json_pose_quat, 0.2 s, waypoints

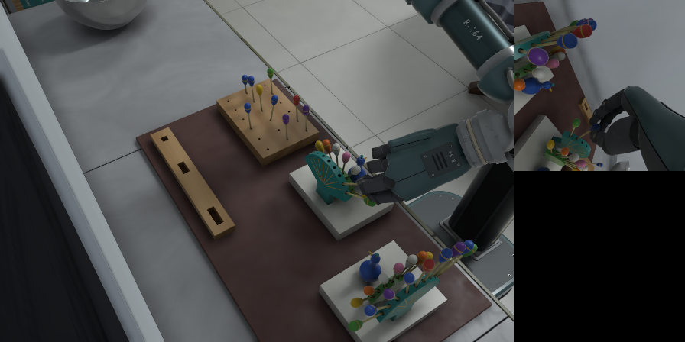R 553 51 1049, 7 -62 -78, 100 4 6, 2, tips 15 40 124, 24 58 126, 6 55 124, -10 43 56, -22 42 51. Base. Camera 905 301 1585, -32 -52 -79, -85 53 0
{"arm": {"position": [0.553, 0.051, 1.049], "rotation": [0.256, 0.659, 0.676, -0.209], "gripper": 0.002, "thumb": [0.015, 0.040, 0.124], "index": [0.024, 0.058, 0.126], "middle": [0.006, 0.055, 0.124], "ring": [-0.010, 0.043, 0.056], "little": [-0.022, 0.042, 0.051]}, "base": [0.000, 0.000, 0.000]}

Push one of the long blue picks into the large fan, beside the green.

{"arm": {"position": [0.553, 0.045, 1.049], "rotation": [0.251, 0.661, 0.677, -0.204], "gripper": 0.000, "thumb": [0.017, 0.054, 0.119], "index": [0.021, 0.045, 0.121], "middle": [0.006, 0.052, 0.123], "ring": [-0.011, 0.043, 0.056], "little": [-0.022, 0.042, 0.050]}, "base": [0.000, 0.000, -0.001]}
